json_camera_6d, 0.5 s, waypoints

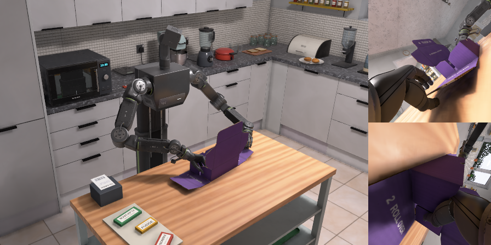R 102 261 1969, 51 79 -35, 72 -15 68, 0, tips 12 33 104, 17 43 105, 2 41 104, -10 41 102, -24 39 92. L 359 158 2221, -14 92 -37, 11 39 91, 30, tips 12 -18 104, 18 -61 105, 4 -61 105, -11 -61 102, -24 -62 92. Base. Camera 1107, 1 -91 -42
{"right": {"position": [0.102, 0.261, 1.969], "rotation": [-0.482, 0.597, 0.641, 0.716, -0.154, 0.681], "gripper": 0.000, "thumb": [0.012, 0.033, 0.104], "index": [0.017, 0.043, 0.105], "middle": [0.002, 0.041, 0.104], "ring": [-0.010, 0.041, 0.102], "little": [-0.024, 0.039, 0.092]}, "left": {"position": [0.359, 0.158, 2.221], "rotation": [-0.984, -0.086, 0.159, 0.114, 0.390, 0.914], "gripper": 0.030, "thumb": [0.012, -0.018, 0.104], "index": [0.018, -0.061, 0.105], "middle": [0.004, -0.061, 0.105], "ring": [-0.011, -0.061, 0.102], "little": [-0.024, -0.062, 0.092]}, "base": [0.000, 0.000, 0.000]}

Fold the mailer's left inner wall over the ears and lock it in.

{"right": {"position": [0.101, 0.267, 1.970], "rotation": [-0.482, 0.594, 0.644, 0.717, -0.156, 0.680], "gripper": 0.000, "thumb": [0.019, 0.067, 0.082], "index": [0.016, 0.022, 0.093], "middle": [0.004, 0.033, 0.101], "ring": [-0.010, 0.039, 0.101], "little": [-0.023, 0.039, 0.092]}, "left": {"position": [0.314, 0.105, 2.148], "rotation": [-0.913, -0.181, 0.365, 0.264, 0.419, 0.869], "gripper": 0.040, "thumb": [0.013, -0.012, 0.104], "index": [0.018, -0.064, 0.105], "middle": [0.004, -0.064, 0.105], "ring": [-0.011, -0.065, 0.102], "little": [-0.023, -0.068, 0.092]}, "base": [0.000, 0.000, 0.000]}
